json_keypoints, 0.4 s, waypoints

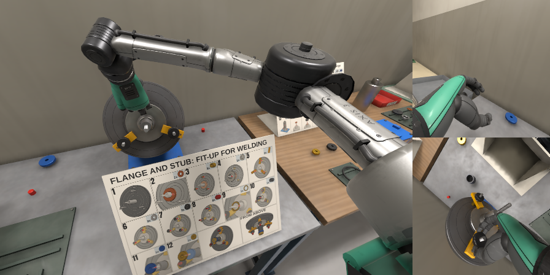R 616 7 305, 91 1 -42, -42 -14 -90, 31, tips 16 25 124, 24 70 125, 6 73 126, -9 41 58, -21 41 52. L 534 500 165, 83 -24 -51, -47 -80 -38, 52, tips 16 -13 124, 24 -80 125, 6 -81 125, -10 -40 66, -21 -39 60. Base. Head -18 40. Camera 91 -28 564, 71 -24 -66, -31 -95 1
{"right": {"points": [507.1, 5.8, 355.7, 626.5, 10.6, 328.1, 605.1, 3.2, 281.9], "thumb": [16.2, 25.0, 123.8], "index": [24.2, 69.9, 125.0], "middle": [6.3, 73.0, 125.6], "ring": [-9.4, 40.7, 57.8], "little": [-21.3, 40.6, 52.4]}, "left": {"points": [434.8, 529.0, 226.0, 517.0, 471.8, 150.8, 550.7, 529.2, 178.4], "thumb": [15.5, -13.4, 124.1], "index": [23.5, -80.4, 125.4], "middle": [6.4, -80.7, 124.8], "ring": [-9.9, -40.1, 66.1], "little": [-20.9, -39.3, 59.5]}, "base": [0.0, 0.0, 0.000], "head": [-0.320, 0.700]}

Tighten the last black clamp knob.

{"right": {"points": [507.6, 6.6, 353.0, 621.9, -3.8, 313.7, 610.4, 21.5, 290.2], "thumb": [16.3, 46.3, 117.6], "index": [22.7, 59.8, 122.5], "middle": [6.2, 58.5, 121.2], "ring": [-9.9, 41.3, 57.3], "little": [-21.3, 41.5, 51.5]}, "left": {"points": [435.1, 530.1, 225.0, 517.3, 472.8, 149.7, 551.1, 530.5, 177.4], "thumb": [15.4, -13.5, 124.2], "index": [23.5, -80.5, 125.4], "middle": [6.4, -81.1, 125.0], "ring": [-9.9, -40.2, 65.1], "little": [-21.5, -39.4, 59.0]}, "base": [0.0, 0.1, 0.000]}
